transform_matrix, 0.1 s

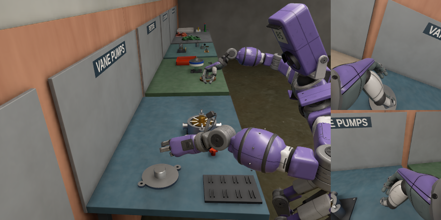R 573 -385 192, 11 57 -82, 98 -18 0, 14, tips 15 32 124, 23 61 125, 7 61 125, -10 41 66. L 571 357 191, 45 -67 -59, -83 -56 0, 65, tips 15 -7 124, 23 -87 126, 6 -86 125, -10 -40 66. Base. Camera 326 1105 698, 31 -85 -42, -95 -31 -6
right matrix: 0.144 0.984 0.107 0.573 0.805 -0.179 0.565 -0.385 0.575 0.005 -0.818 0.192; gripper: 0.014; thumb: 0.015 0.032 0.124; index: 0.023 0.061 0.125; middle: 0.007 0.061 0.125; ring: -0.010 0.041 0.066
left matrix: 0.333 -0.826 0.455 0.571 -0.484 -0.564 -0.669 0.357 0.809 0.003 -0.588 0.191; gripper: 0.065; thumb: 0.015 -0.007 0.124; index: 0.023 -0.087 0.126; middle: 0.006 -0.086 0.125; ring: -0.010 -0.040 0.066
base: 0.000 0.000 0.000

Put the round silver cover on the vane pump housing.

right matrix: 0.143 0.984 0.107 0.573 0.805 -0.179 0.566 -0.385 0.576 0.005 -0.818 0.192; middle: 0.007 0.062 0.125; ring: -0.010 0.041 0.065
left matrix: 0.277 -0.901 0.335 0.600 -0.594 -0.435 -0.677 0.348 0.755 -0.012 -0.655 0.155; thumb: 0.015 -0.006 0.124; ring: -0.010 -0.041 0.066
